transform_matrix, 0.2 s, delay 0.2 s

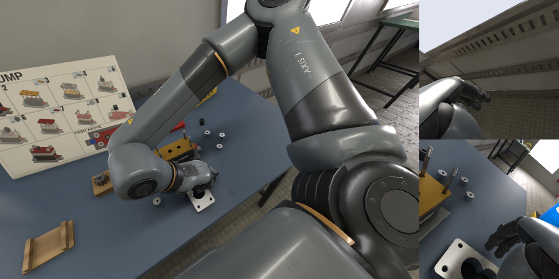R 311 -112 863, 0 0 -100, 1 -100 0, 69, tips 17 4 124, 27 89 125, 6 89 124, -13 40 67. L 312 567 1011, 0 1 -100, -70 -71 -1, 96, tips 17 13 122, 29 -106 123, 6 -107 125, -18 -107 121. Base. Camera 117 -41 1285, 57 -35 -74, -52 -85 0
right matrix: 1.000 0.010 0.003 0.311 0.010 -1.000 -0.001 -0.112 0.003 0.001 -1.000 0.863; gripper: 0.069; thumb: 0.017 0.004 0.124; index: 0.027 0.089 0.125; middle: 0.006 0.089 0.124; ring: -0.013 0.040 0.067
left matrix: 0.713 -0.701 0.002 0.312 -0.701 -0.713 0.009 0.567 -0.005 -0.008 -1.000 1.011; gripper: 0.096; thumb: 0.017 0.013 0.122; index: 0.029 -0.106 0.123; middle: 0.006 -0.107 0.125; ring: -0.018 -0.107 0.121
base: 0.000 0.000 0.000

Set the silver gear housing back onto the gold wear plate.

right matrix: 1.000 0.011 0.003 0.312 0.011 -1.000 -0.001 -0.111 0.003 0.001 -1.000 0.841; gripper: 0.055; thumb: 0.017 0.010 0.124; index: 0.027 0.084 0.125; middle: 0.006 0.084 0.124; ring: -0.013 0.040 0.066
left matrix: 0.713 -0.701 0.002 0.313 -0.701 -0.713 0.010 0.566 -0.005 -0.008 -1.000 1.011
